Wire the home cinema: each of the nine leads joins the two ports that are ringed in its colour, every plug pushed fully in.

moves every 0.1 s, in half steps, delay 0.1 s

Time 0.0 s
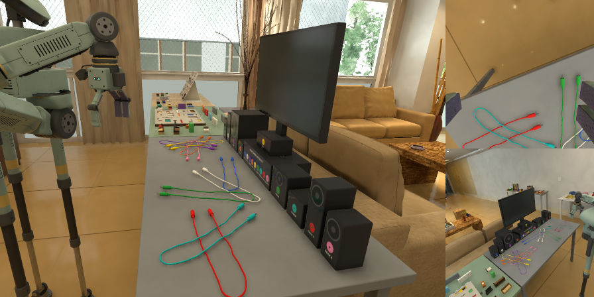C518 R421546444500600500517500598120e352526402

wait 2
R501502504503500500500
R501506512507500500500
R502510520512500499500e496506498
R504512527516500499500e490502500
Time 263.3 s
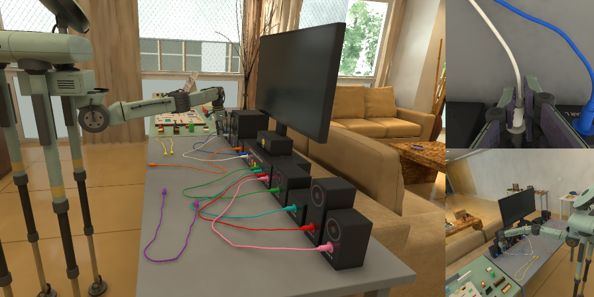C518 R500609649513599503474500597010e450551567

R528502502503502493500
hold
hold
R526500499
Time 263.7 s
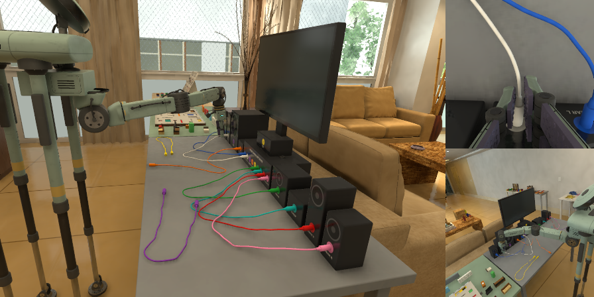C518 R501609649513599503475500597009e450551568

R527500496
hold
hold
R527500496
R527500493
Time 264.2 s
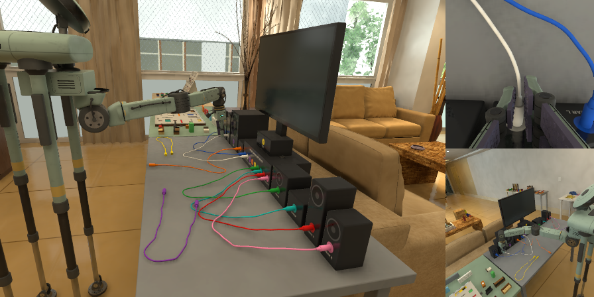C518 R501609649513599504474500597009e451551567

hold
hold
hold
R513500498e501486492
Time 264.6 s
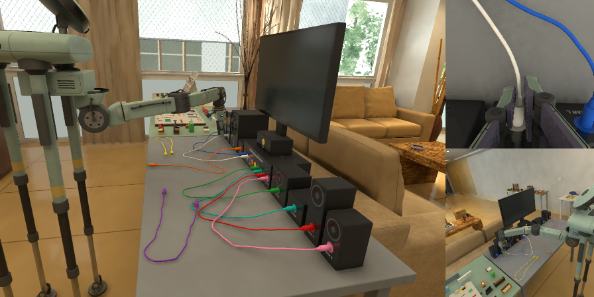C518 R501609649512599504474500597010e451551567

R502500499501504494517e504486485
R499500498
hold
R498500501500500497500
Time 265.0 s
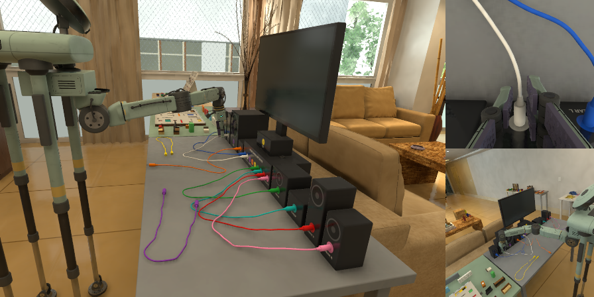C518 R501609648514599504476500597020e452550565

hold
R500500500
R500496500
R496482498
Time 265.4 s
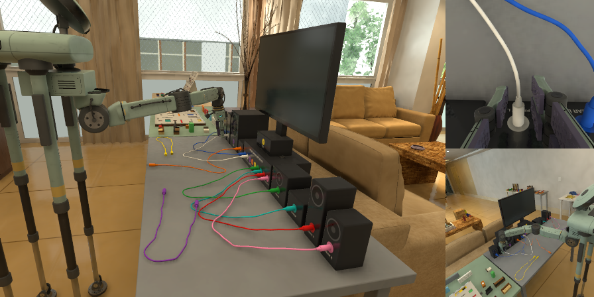C518 R501609648515599504475500597027e452549565

R490466490500498500500
R486460459500492500500
R483466427498486501500
R487478397500480503500e537470379
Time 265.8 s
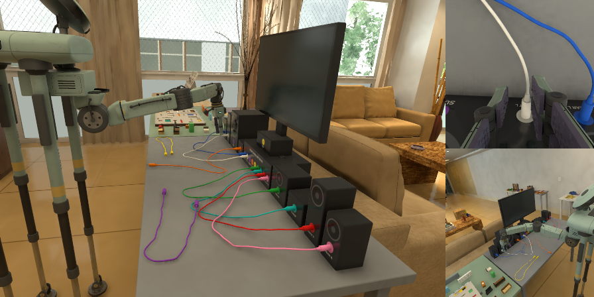C518 R498602643516599505471500596027e454546559

R487492377498476504500e531476363
R487500370498474504500e521486359
R488502367498474504500e510492361
R488500372498474504500e499494369
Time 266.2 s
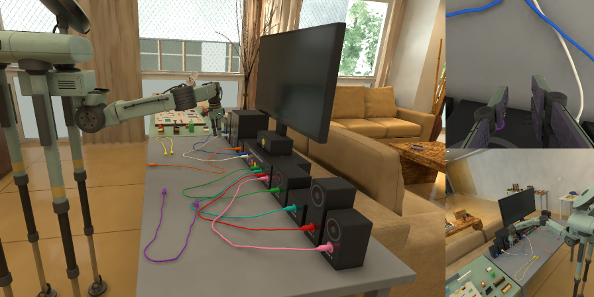C518 R495600613513599507453500588027e461540522

R488500372498474504500e489498373
R488500372498474504500e480502377
R490502370498474504500e472504383
R489500373498474504500e464502389
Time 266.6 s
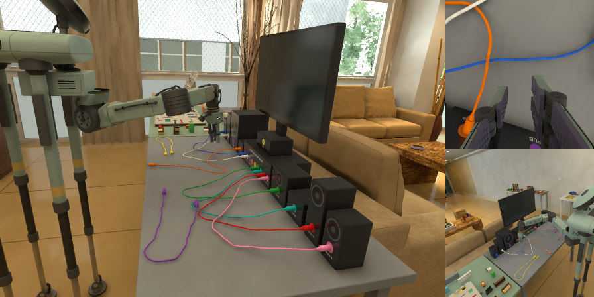C518 R493600586511599509437500577027e456540495

R487500370498474504500e455504390
R487500370498474504500
R488502372497474502500
R488500372497474502500e437512407
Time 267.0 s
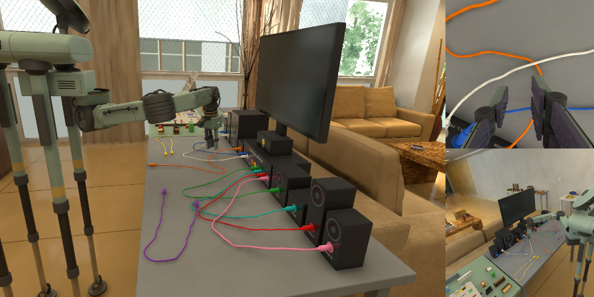C518 R490600557508599509423500564027e445543471

R489500373497476502500e433512415
R489500369497474502500e427512420
R489502373497474502500e426512430
R490500370497474502500e426516437
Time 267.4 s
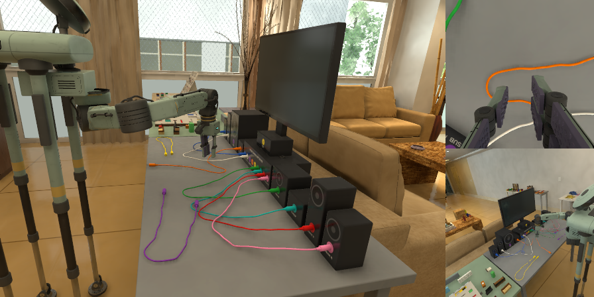C518 R487600530505599509412500548027e429545453

R488500372497474502500e427518444
R488500372497476502500e427516451
R489500369497476502500e426512457
R489500373498474501500e432512465
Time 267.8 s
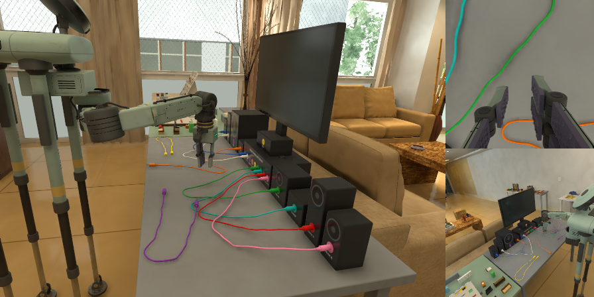C518 R485600505503600508405500533027e416548444

R489500376497474500500e435514470
R490504378496474501500e441514475
R488510379496474501500e447512481
R490522392498474501500e458516485
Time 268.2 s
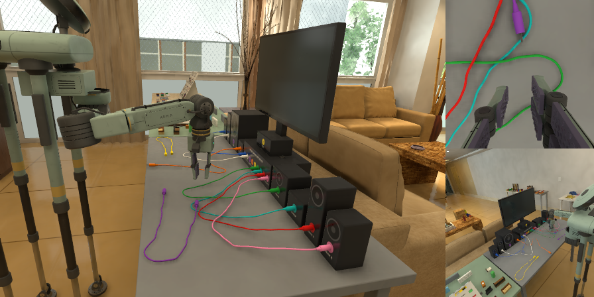C518 R482601474501600507401500511027e399552436

R492530413498476501500e468522489
R495530437497480500500e481516494
R497524461497486500500
R498512480
